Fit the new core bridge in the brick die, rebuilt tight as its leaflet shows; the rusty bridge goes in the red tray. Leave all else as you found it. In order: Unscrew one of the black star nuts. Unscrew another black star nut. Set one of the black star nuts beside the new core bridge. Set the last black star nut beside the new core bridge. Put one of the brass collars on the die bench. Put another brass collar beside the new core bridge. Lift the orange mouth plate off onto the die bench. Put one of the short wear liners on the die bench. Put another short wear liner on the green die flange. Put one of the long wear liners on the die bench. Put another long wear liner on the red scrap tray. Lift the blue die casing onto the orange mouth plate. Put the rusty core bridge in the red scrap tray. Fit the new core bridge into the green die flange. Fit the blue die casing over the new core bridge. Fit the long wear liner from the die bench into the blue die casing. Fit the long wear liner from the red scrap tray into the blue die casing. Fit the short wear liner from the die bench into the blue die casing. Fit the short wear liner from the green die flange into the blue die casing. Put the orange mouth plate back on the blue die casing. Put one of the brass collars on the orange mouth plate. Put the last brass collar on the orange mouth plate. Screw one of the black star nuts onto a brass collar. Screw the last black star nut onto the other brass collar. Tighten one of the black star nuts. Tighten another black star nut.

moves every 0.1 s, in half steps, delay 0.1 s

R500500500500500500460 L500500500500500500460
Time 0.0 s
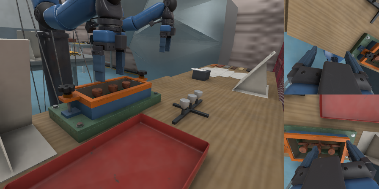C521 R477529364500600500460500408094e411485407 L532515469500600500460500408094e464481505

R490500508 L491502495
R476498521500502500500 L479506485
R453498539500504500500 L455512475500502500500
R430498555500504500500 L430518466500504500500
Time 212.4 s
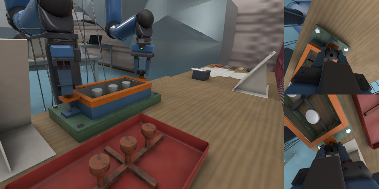C521 R446539354500600500548500412042e386489407 L501539422500600500596500472042e456490488

R500498500500580500500 L500500500500584500500
R500500500500596500500 L502500499500602500500
R500500500500598500500 L502500499500606500500
R500500500500600500500 L502500499498606501500
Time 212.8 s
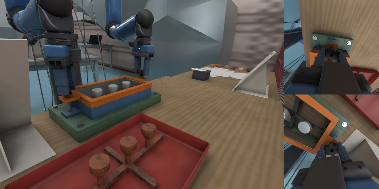C521 R446539354500600500491500400042e386489407 L501539422500600500561500421042e456490487

R500500500500600500500 L502500499500606500500
R500500500500600500500 L502500499500606500500
R500500500500600500500 L503500498500604500500
R500500500500600500500 L503500498500604500500
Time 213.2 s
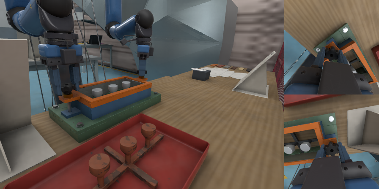C521 R446539354500600500424500435042e386489407 L500539422500600500485500401042e456490488

R500500500500600500500 L503500498500606500500
R500500500500600500500 L503500498500606500500
R500500500500600500500 L502500496500606500500
R500500500500600500500 L502500496500606500500
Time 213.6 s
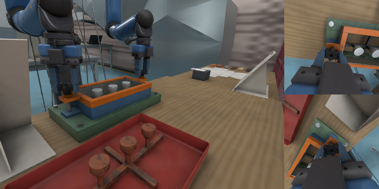C521 R446539354500600500400500505042e386489407 L501539422500600500419500442042e456490488

R500500500500600500500 L502500496500606500500
R500500500500600500500 L502500496500606500500
R500500500500600500500 L501500494500606500500
R500500500500600500500 L501500494500606500500
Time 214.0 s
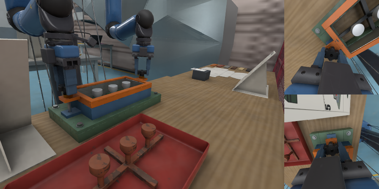C521 R446539354500600500431500572042e386489407 L501539422500600500402500518042e456490488

R500500500500600500500 L499500496500606500500
R500500500500600500500 L499500496500606500500
R500500500500600500500 L499500496500606500500
R500500500500600500500 L499500496500606500500
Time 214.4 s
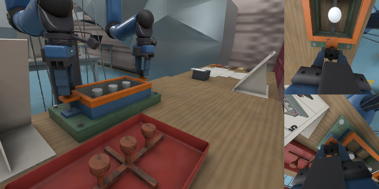C521 R446540354500600500500500600042e386489407 L501539422500600500445500584042e456490488

R500500500500592500500 L498500497500606500500
R500500500500558500500 L498500497500606500500
L498500497500606500500
L499500498500606500500
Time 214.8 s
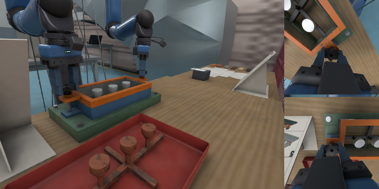C521 R446540354500600500552500586042e386489407 L501539422500600500522500598042e456490488

R500498500500500500514 L499500498500600500514
R500498500500500500512 L499500498500562500512
L499500498500520500500
hold
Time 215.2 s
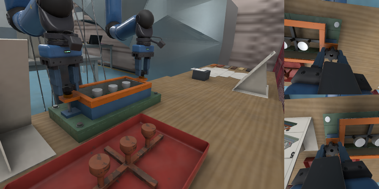C521 R446540354500600500552500586042e386489407 L501540422500600500572500570047e456490487

L500500500500500500500
R500500500
hold
hold
R500500500500458500500 L498498501500456500500
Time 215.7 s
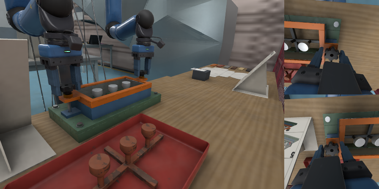C521 R446539354500600500552500586054e386489407 L501540422500600500572500569054e456490487

R500500500500416500500 L498498501500410500500
R500500500500402500500 L500500500500396500500
R500500500500400500500 L500500500500394500500
R500500500500400500500 L500500500500394500500
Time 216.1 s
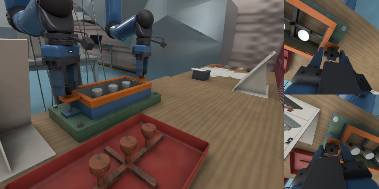C521 R446540354500600500495500600054e386489407 L501540422500600500517500599054e456490488

R500500500500400500500 L500500500500394500500
R500498500500400500500 L500500500500394500500
R500498500500402500500 L500498500500396500500
R500500500500400500500 L500498500500396500500
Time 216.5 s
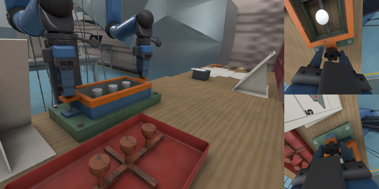C521 R446539354500600500427500568054e386489407 L501540422500600500440500580054e456490488

R498500501500400500500 L500500500500394500500
R498500501500400500500 L500500500500394500500
R500500500500400500500 L500500500500394500500
R500500500498400501500 L500500500500394500500
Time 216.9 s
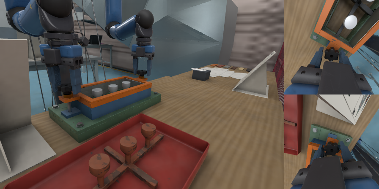C521 R446540354500600500400500499054e385489407 L501539422500600500401500513054e456490487

R500498500498402501500 L498500501500396500500
R500498500501402502500 L498498501500396500500
R500500500501400502500 L500498500500394500500
R500500500500400500500 L500500500498394501500
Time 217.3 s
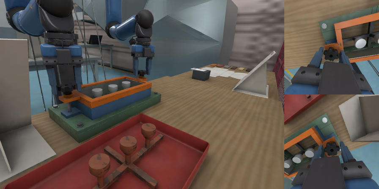C521 R446539354500600500428500431054e386489407 L501539422500600500422500438054e456490487

R500500500500400500500 L500500500498394501500
R500500500500402500500 L500500500500394500500
R500500500500400500500 L500500500500394500500
R500500500500400500500 L500500500500396500500
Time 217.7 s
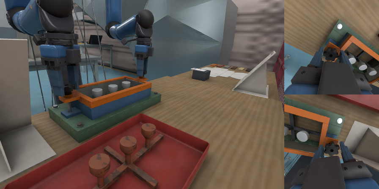C521 R446540354500600500496500400054e386489407 L501539422500600500492500400054e456490487

R500500500500408500500 L500500500500396500500
R500498500500444500500 L500500500500394500500
R500498500500480500500 L500498500500394500500
L500498500500394500500
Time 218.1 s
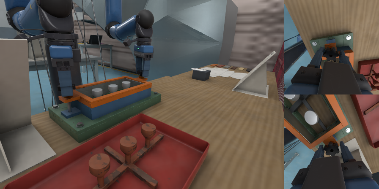C521 R446539354500600500548500412054e386489407 L501540422500600500566500425054e456490487

L500500500500402500500
L500500500500440500500
L500500500499480498500
hold
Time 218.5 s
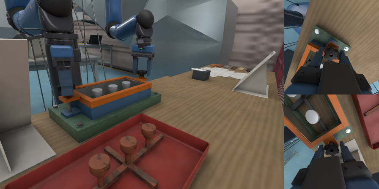C521 R446539354500600500548500412054e386489407 L501539422500600500596500472054e456490488

R500500500500500500460 L498500501500500500460
R500500500500500500460 L500498500500500500460
R500500500500500500460 L500498500500500500460
L500500500
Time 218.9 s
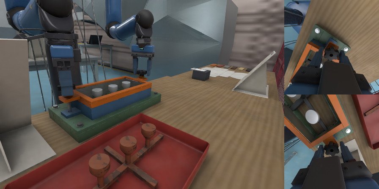C521 R446540354500600500548500412052e386489407 L501539422500600500596500473054e456490488

R500500500500500500460
R500500500500500500490 L500500500500500500460
R500500500500508500490 L500500500500508500490
R500500500500542500490 L500500500500546500490
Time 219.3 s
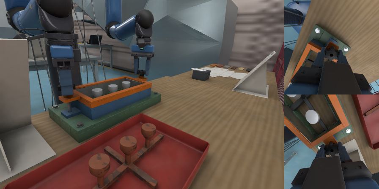C521 R446540354500600500546500411042e386489407 L501539422500600500596500471042e456490488

R499500498500580500500 L500500500500584500490
R500500500500596500500 L503500500500602500500
R500500500500600500500 L503500500500606500500
R500500500500600500500 L503500500500606500500
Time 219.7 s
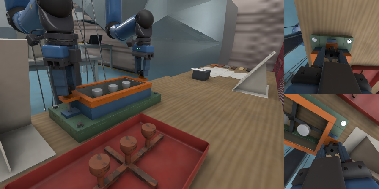C521 R446540354500600500481500402042e386489407 L500539422500600500553500415042e456490488

R500500500500600500500 L502500499500606500500
R500500500500600500500 L503500498500604500500
R500500500500600500500 L503500498500606500500
R500500500500600500500 L503500498500606500500
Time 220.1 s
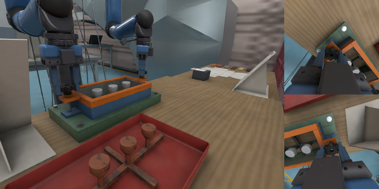C521 R446540354500600500418500442042e386489407 L500540422500600500476500403042e456490488

R500500500500600500500 L503500498500606500500
R500500500500600500500 L503500498500606500500
R500500500500600500500 L502500496500606500500
R500500500500600500500 L502500496500606500500
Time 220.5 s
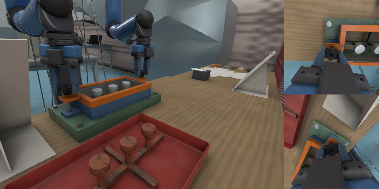C521 R446540354500600500401500515042e386489407 L501540422500600500413500451042e456490488

R500500500500600500500 L502500496500606500500
R500500500500600500500 L502500496500606500500
R500500500500600500500 L501500494500606500500
R500500500500600500500 L501500494500606500500
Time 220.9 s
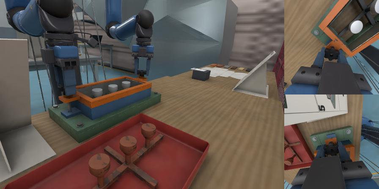C521 R446540354500600500438500579042e386489407 L501540422500600500404500528042e456490488

R500500500500600500500 L499500496500606500500
R500500500500598500500 L499500496500604500500
R500500500500598500500 L499500496500606500500
R500500500500600500500 L499500496500606500500
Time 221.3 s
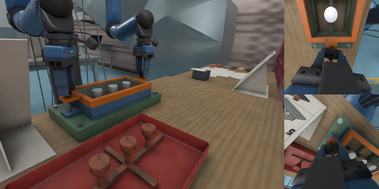C521 R445540354500600500509500600042e386489407 L501540422500600500454500589042e456490488

R500500500500594500500 L498500497500606500500
R500500500500558500500 L498500497500606500500
R500500500500520500500 L498500497500606500500
L499500498500606500500
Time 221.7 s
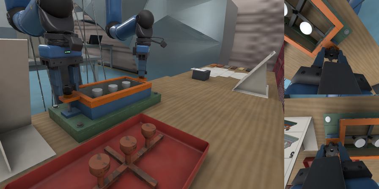C521 R445540354500600500552500586042e386489407 L501540422500600500532500595042e456490488

R500500500500500500514 L499500498500598500515
R500500500500500500512 L499500498500562500512
hold
hold
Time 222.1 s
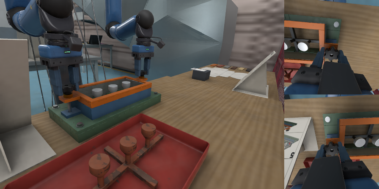C521 R445540354500600500552500586046e386489407 L501540422500600500572500569057e456490488

L500500500500500500500
hold
hold
hold
R500498500500458500500 L500500500500456500500
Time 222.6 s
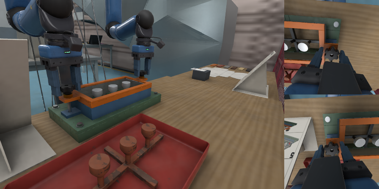C521 R446540354500600500552500586054e386489407 L501540422500600500572500569054e456490488

R500498500500416500500 L500500500500410500500
R500500500500402500500 L500498500500396500500
R500500500500400500500 L500498500500394500500
R500500500500400500500 L500500500500394500500
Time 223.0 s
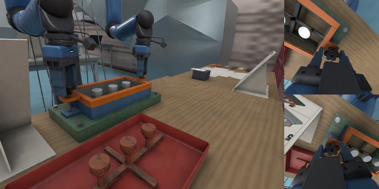C521 R446540354500600500485500599054e386489407 L501540422500600500507500600054e456490487

R500500500500400500500 L498500501500394500500
R500500500500400500500 L498500501500394500500
R500500500500400500500 L500500500500396500500
R500498500500400500500 L500500500500396500500
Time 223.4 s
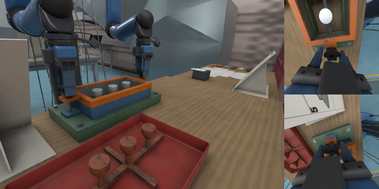C521 R446540354500600500421500561054e386489407 L501540422500600500433500574054e456490488

R500498500500402500500 L500500500500394500500
R500500500500402500500 L500500500500394500500
R500500500500400500500 L500498500500394500500
R500500500501400502500 L500498500500396500500
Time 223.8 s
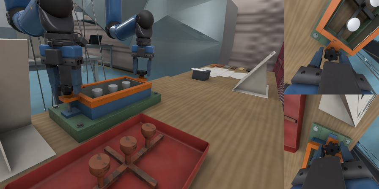C521 R446540354500600500401500490054e385489407 L501540422500600500400500503054e456490488

R500500500501400502500 L500500500500394500500
R500500500500400500500 L500500500500394500500
R500500500500400500500 L500500500500394500500
R500498500500400500500 L500500500500394500500
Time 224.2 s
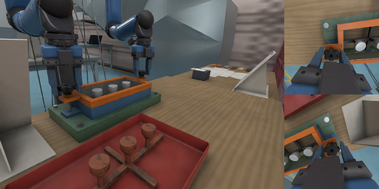C521 R446540354500600500435500424054e386489407 L501540422500600500429500430054e456490487

R500498500500400500500 L498500501500394500500
R498500501500400500500 L498498501498394501500
R498500501500400500500 L500498500498396501500
R500500500500400500500 L500500500500396500500
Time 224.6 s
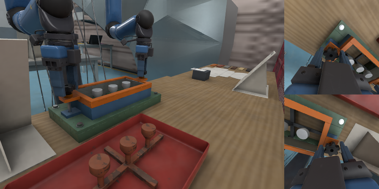C521 R446540354500600500506500400054e386489407 L501540422500600500501500400054e456490488

R500500500500408500500 L500500500500394500500
R500500500500444500500 L500500500500394500500
R500500500500480500500 L500500500500394500500
L500500500500394500500
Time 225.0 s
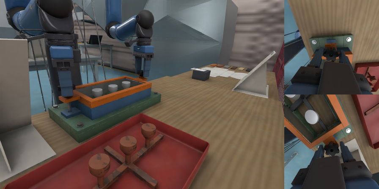C521 R446540354500600500548500412054e386489407 L501540422500600500573500432054e456490488

L500500500500402500500
R500498500 L500500500500440500500
L500498500500480500500
hold
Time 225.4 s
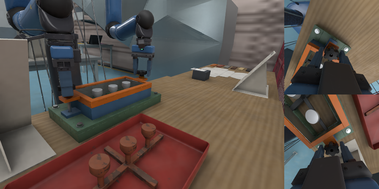C521 R446540354500600500548500412054e386489407 L501540422500600500596500473054e456490487

R500500500500500500460 L500500500500500500460
R500500500500500500460 L500500500500500500460
R500500500500500500460 L500500500500500500460
hold
R500500500499500498460 L502500499499500498460
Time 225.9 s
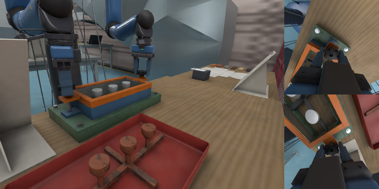C521 R446540354500600500548500412043e386489407 L501540422499600500596501473043e456490487

R500500500499500498490 L502500499499500498490
R500500500500508500490 L502500499499508498490
R500500500500542500490 L502500499499544498490
R500500500500580500500 L502500499499582498500
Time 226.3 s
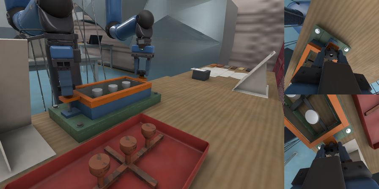C521 R446540354500600500542500409042e386489407 L501540422499600500594501466042e456490487

R500500500500596500500 L502500499499600498500
R500500500498600501500 L502500499499604498500
R500500500498600501500 L502500499499604498500
R500500500500600500500 L502500499498602501500
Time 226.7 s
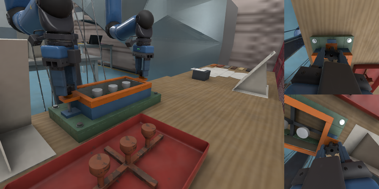C521 R446540354500600500472500404042e386489407 L501540422500600500547501412042e456490488

R500500500500600500500 L502500499498604501500
R500500500500600500500 L502500499498604501500
R500500500500600500500 L503500498498604501500
R500500500500600500500 L503500498498604501500
